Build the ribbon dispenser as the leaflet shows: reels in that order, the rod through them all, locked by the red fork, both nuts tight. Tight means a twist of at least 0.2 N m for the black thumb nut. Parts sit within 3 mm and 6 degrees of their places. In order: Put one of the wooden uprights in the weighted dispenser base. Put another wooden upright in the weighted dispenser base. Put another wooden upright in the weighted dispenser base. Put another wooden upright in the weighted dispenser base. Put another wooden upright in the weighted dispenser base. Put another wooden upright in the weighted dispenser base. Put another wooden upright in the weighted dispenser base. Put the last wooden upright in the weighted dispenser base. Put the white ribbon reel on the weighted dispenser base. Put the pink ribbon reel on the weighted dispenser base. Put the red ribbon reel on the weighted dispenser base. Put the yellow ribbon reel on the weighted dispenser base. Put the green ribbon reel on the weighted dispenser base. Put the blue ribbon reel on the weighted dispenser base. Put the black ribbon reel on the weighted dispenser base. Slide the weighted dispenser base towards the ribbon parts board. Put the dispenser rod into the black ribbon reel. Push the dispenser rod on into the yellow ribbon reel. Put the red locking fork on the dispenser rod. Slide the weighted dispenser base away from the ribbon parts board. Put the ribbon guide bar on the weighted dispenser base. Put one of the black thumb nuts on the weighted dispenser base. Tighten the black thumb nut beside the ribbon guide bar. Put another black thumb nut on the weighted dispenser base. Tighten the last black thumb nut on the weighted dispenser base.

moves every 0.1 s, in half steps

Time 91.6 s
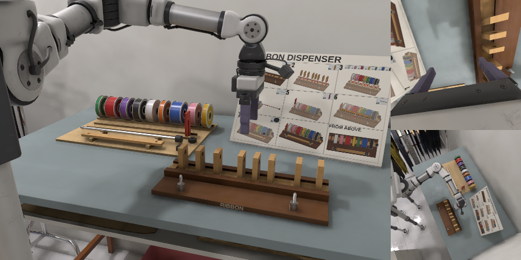C519 R533565450501600501466501406104e444493461

R431498587
R431500587
R431500587
R430500585
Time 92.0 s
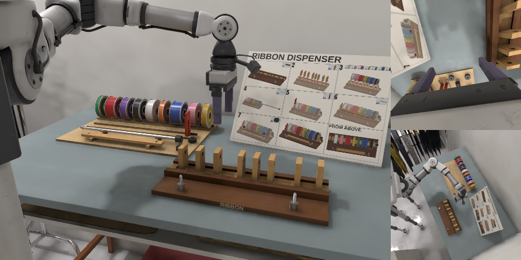C519 R518565469501600501466501406104e429494463

R431498584500500500500
R431498584
R431498587
R431500587
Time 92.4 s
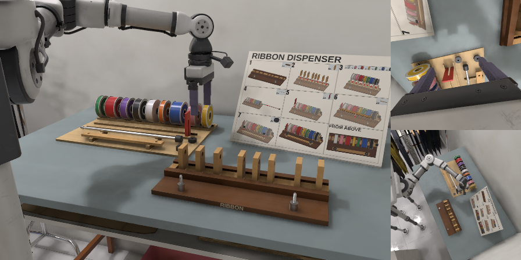C519 R503564488501600501466501406104e417495463

R430500585
R431500584
R431500584
R432500586
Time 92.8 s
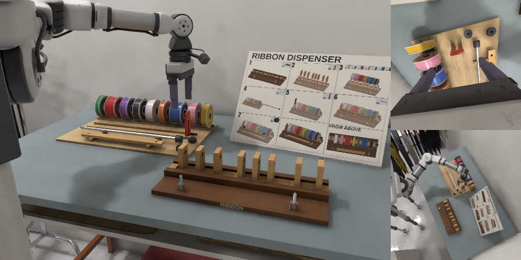C519 R490564504501600501466501406104e409498462

R431498587
R431498584
R431498584
R431500584
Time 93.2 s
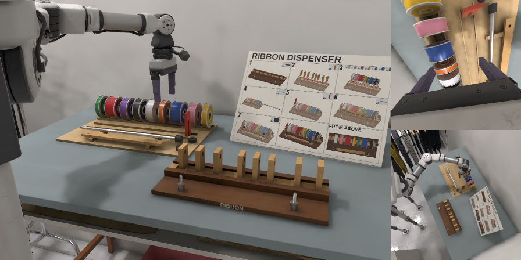C519 R473564524502600501466501406104e407501463

R439504578
R450510564
R470518536
R489524513
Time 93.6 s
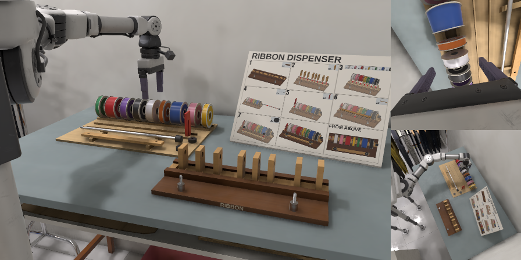C519 R462566538502600501466502406104e410505464

R499520503
R500512500
R500506500
hold
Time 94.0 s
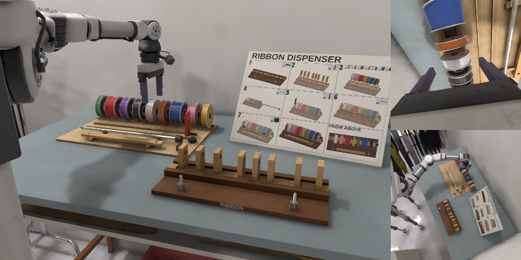C519 R462569538501600501466502406104e410506464

R502502499
hold
R500500500
hold
R500502500
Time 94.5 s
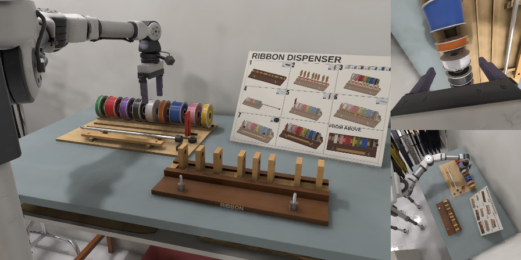C519 R462569538501600502466502406104e409506464

R502512499499500498500
R502524499
R500536500
R500542500
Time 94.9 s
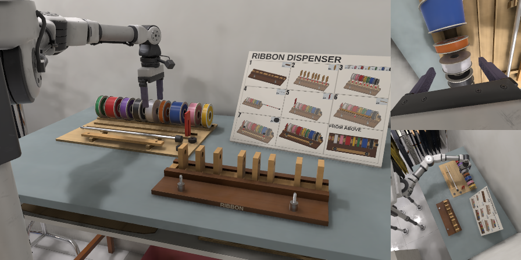C519 R462573538502600501466502406104e409509464

R502544499
R500542500
R500536500
R500528500
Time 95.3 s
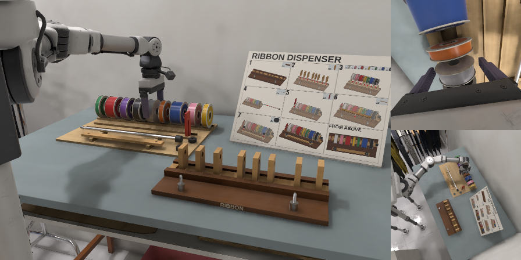C519 R462582538502600501467502406104e410513465

R500516500
hold
hold
R500498500500500500474
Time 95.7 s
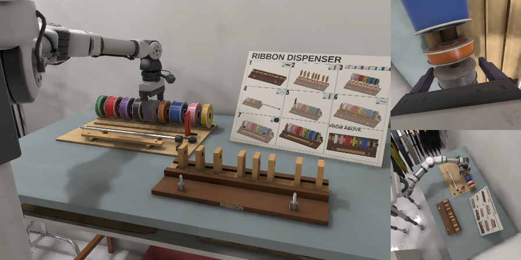C519 R462584538502600501467502406104e410514465

hold
hold
hold
hold
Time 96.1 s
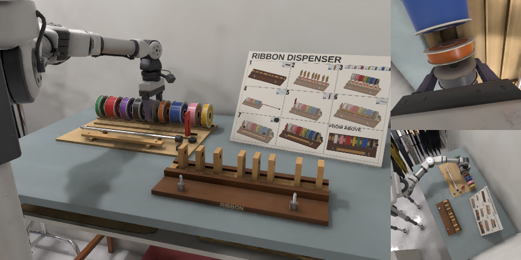C519 R462584538502600501467502406083e410514465

hold
R500498500
R500482500
R500460500
R500428500
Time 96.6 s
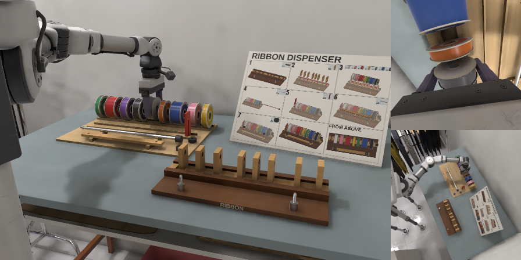C519 R462580538502600501467502406083e410512465

R502406496
R507400477
R515408454
R523436429
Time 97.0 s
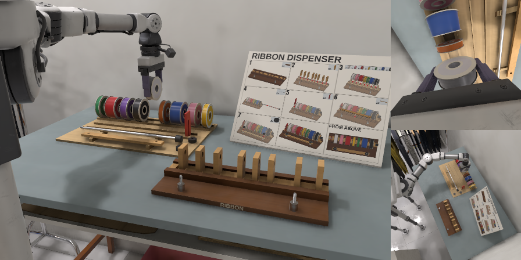C519 R464560533502600502466502406083e406501462

R531466407497500499500
R537488397
R539496393
R538500392
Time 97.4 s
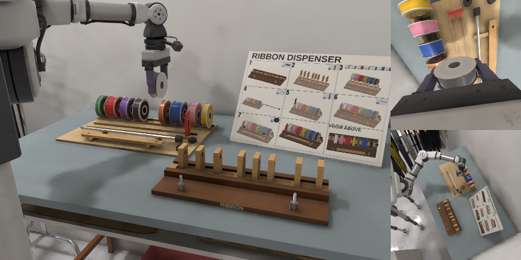C519 R471556512502600501466501406083e398494459

R537500393
R537500393
R538500392e497474490
R538500392e503478494
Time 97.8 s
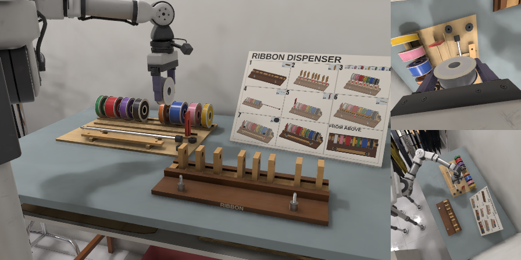C519 R479556489502600501466501406083e395489456

R538500392e505508504
R539500393e510516508
R539500393e520498507
R538498392e529486506
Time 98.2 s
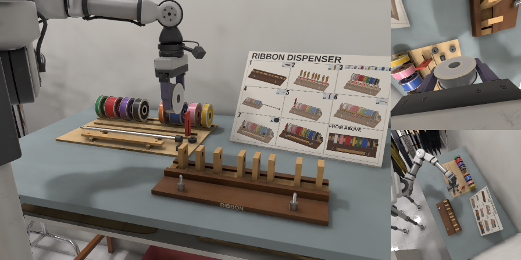C519 R487556466502600500466501406083e398489457

R537498393e536490509
R537500393e543516519
R536502395e551518519
R532514409e553510515
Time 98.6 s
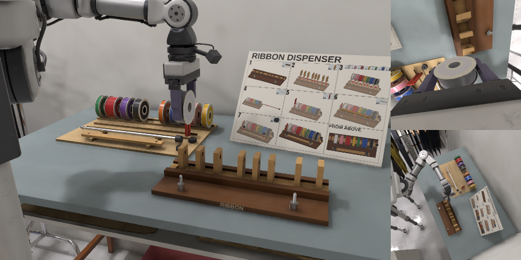C519 R495556443501600500466500406083e406490460

R526526429
R513534460
R505534485
R500524500
